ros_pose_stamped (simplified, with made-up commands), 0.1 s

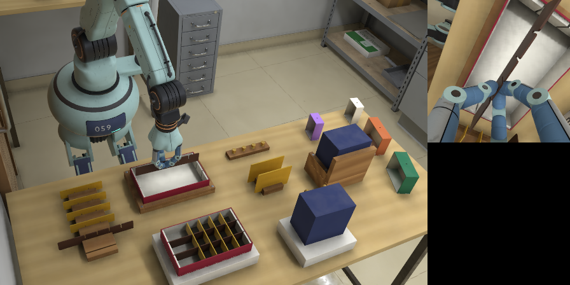R 439 58 83, -4 0 -100, 100 -2 -4, 0, tips 0 -9 146, 6 4 146, -6 4 146. Camera 1320 -321 1067, -63 38 -68, 44 89 10
pose: {position: {x: 0.4394, y: 0.0583, z: 0.0833}, orientation: {x: -0.715, y: -0.699, z: 0.014, w: 0.014}}
gripper: {position: 0.0000}
thumb: {thumb_x: 0.0000, thumb_y: -0.0093, thumb_z: 0.1459}
index: {index_x: 0.0057, index_y: 0.0037, index_z: 0.1460}
middle: {middle_x: -0.0057, middle_y: 0.0037, middle_z: 0.1459}

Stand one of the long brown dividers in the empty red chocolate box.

pose: {position: {x: 0.4391, y: 0.0582, z: 0.0827}, orientation: {x: -0.715, y: -0.699, z: 0.008, w: 0.019}}
thumb: {thumb_x: 0.0000, thumb_y: 0.0029, thumb_z: 0.1394}
index: {index_x: -0.0096, index_y: -0.0057, index_z: 0.1356}
middle: {middle_x: 0.0091, middle_y: -0.0050, middle_z: 0.1352}
